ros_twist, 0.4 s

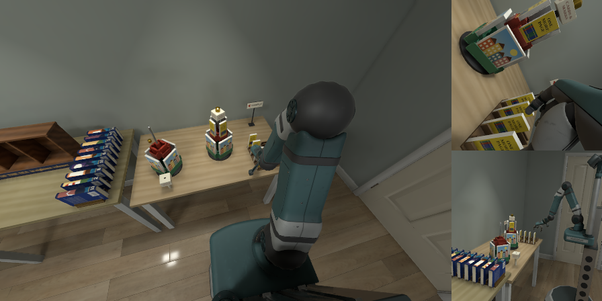R 490 -92 204, 21 -35 -91, 97 21 14, 45, tips 15 6 124, 15 87 126, 6 44 74. Base. Head -8 50. Camera 16 162 873, 63 -9 -77, -15 -99 0

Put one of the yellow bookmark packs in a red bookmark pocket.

twist: {linear: {x: 0.007, y: -0.009, z: -0.001}, angular: {x: 0.00, y: 0.00, z: -0.01}}
gripper: {position: 0.039}
thumb: {thumb_x: 0.000, thumb_y: 0.018, thumb_z: 0.000}
index: {index_x: 0.000, index_y: -0.013, index_z: 0.000}
middle: {middle_x: 0.000, middle_y: 0.000, middle_z: 0.000}
cmd_vel: {linear: {x: 0.000, y: 0.000}, angular: {z: 0.000}}
head: {pan: 0.00, tilt: 0.00}
